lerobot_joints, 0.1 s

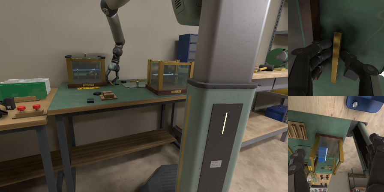R joints 123 64 -121 123 -72 26 -61, 405 -262 1089, -14 27 -95, -87 -50 -2, 126, tips 0 -76 145, 23 74 147, 0 74 147, -23 74 147. L joints 80 39 -124 63 -61 0 -135, 546 461 801, -7 25 -97, 27 -93 -26, 17, tips 0 17 144, 23 -18 146, 0 -18 146, -23 -18 146. Torso joints 824. Base. Camera -596 359 1027, 95 -14 -29, -14 -99 3
{"right_j1.pos": 123.1, "right_j2.pos": 64.1, "right_j3.pos": -121.2, "right_j4.pos": 123.3, "right_j5.pos": -71.8, "right_j6.pos": 26.1, "right_j7.pos": -60.6, "right_grip.pos": 100, "right_thumb_x.pos": 0.0, "right_thumb_y.pos": -75.7, "right_thumb_z.pos": 144.9, "right_index_x.pos": 23.0, "right_index_y.pos": 74.0, "right_index_z.pos": 146.9, "right_middle_x.pos": 0.0, "right_middle_y.pos": 74.0, "right_middle_z.pos": 146.8, "right_ring_x.pos": -23.0, "right_ring_y.pos": 74.0, "right_ring_z.pos": 146.9, "left_j1.pos": 80.5, "left_j2.pos": 39.3, "left_j3.pos": -124.4, "left_j4.pos": 62.9, "left_j5.pos": -60.7, "left_j6.pos": -0.4, "left_j7.pos": -135.1, "left_grip.pos": 13, "left_thumb_x.pos": 0.0, "left_thumb_y.pos": 16.8, "left_thumb_z.pos": 144.1, "left_index_x.pos": 23.0, "left_index_y.pos": -17.9, "left_index_z.pos": 146.5, "left_middle_x.pos": 0.0, "left_middle_y.pos": -17.5, "left_middle_z.pos": 146.2, "left_ring_x.pos": -23.0, "left_ring_y.pos": -17.9, "left_ring_z.pos": 146.3, "t1.pos": 824.5, "forward.pos": 0.0, "left.pos": 0.0, "turn_left.pos": 0.0}

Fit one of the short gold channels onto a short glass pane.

{"right_j1.pos": 123.1, "right_j2.pos": 64.0, "right_j3.pos": -121.2, "right_j4.pos": 123.3, "right_j5.pos": -71.9, "right_j6.pos": 26.1, "right_j7.pos": -60.6, "right_grip.pos": 100, "right_thumb_x.pos": 0.0, "right_thumb_y.pos": -75.5, "right_thumb_z.pos": 145.5, "right_index_x.pos": 23.0, "right_index_y.pos": 73.9, "right_index_z.pos": 147.0, "right_middle_x.pos": 0.0, "right_middle_y.pos": 73.9, "right_middle_z.pos": 146.9, "right_ring_x.pos": -23.0, "right_ring_y.pos": 73.9, "right_ring_z.pos": 147.0, "left_j1.pos": 80.5, "left_j2.pos": 39.3, "left_j3.pos": -124.5, "left_j4.pos": 63.0, "left_j5.pos": -60.8, "left_j6.pos": -0.5, "left_j7.pos": -135.0, "left_grip.pos": 8, "left_thumb_x.pos": 0.0, "left_thumb_y.pos": 13.4, "left_thumb_z.pos": 144.7, "left_index_x.pos": 23.0, "left_index_y.pos": -13.2, "left_index_z.pos": 146.5, "left_middle_x.pos": 0.0, "left_middle_y.pos": -13.9, "left_middle_z.pos": 146.3, "left_ring_x.pos": -23.0, "left_ring_y.pos": -14.2, "left_ring_z.pos": 146.3, "t1.pos": 824.3, "forward.pos": 0.1, "left.pos": 0.0, "turn_left.pos": 0.0}
